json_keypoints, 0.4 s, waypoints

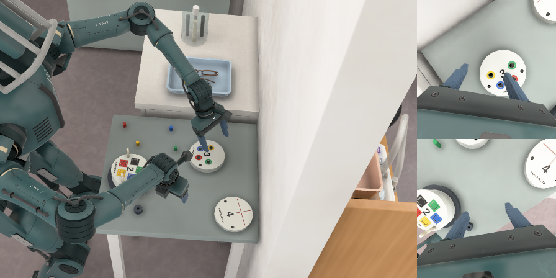R 498 -89 914, 7 22 -97, 93 -36 -1, 80. L 607 154 877, 33 -16 -93, -64 -77 -9, 80. Base. Camera 616 -941 2347, -2 60 -80, 99 12 7
{"right": {"points": [488.7, -115.5, 1030.4, 450.9, -70.5, 914.4, 544.4, -106.9, 913.2]}, "left": {"points": [568.4, 173.7, 988.7, 575.7, 115.9, 872.5, 639.2, 192.4, 881.3]}, "base": [0.0, 0.0, 0.000]}

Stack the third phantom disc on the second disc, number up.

{"right": {"points": [528.7, -31.7, 995.1, 496.5, 27.4, 883.8, 591.0, -6.1, 883.8]}, "left": {"points": [573.0, 224.5, 982.7, 536.1, 168.1, 871.5, 633.3, 191.0, 872.5]}, "base": [-0.1, 0.0, 0.000]}
